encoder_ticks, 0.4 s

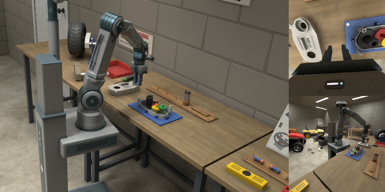R joints 13 12 41 119 -10 53 26, 420 161 110, -1 0 -100, 13 -99 0, 30. Torso joints 448. Base. Camera -498 -1463 888, 47 78 -42, 87 -48 7
2197,2179,2518,3400,1940,2654,2343,30,448,0,0,2048

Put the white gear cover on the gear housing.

2048,2262,2547,3331,1868,2669,2566,30,448,0,0,2048
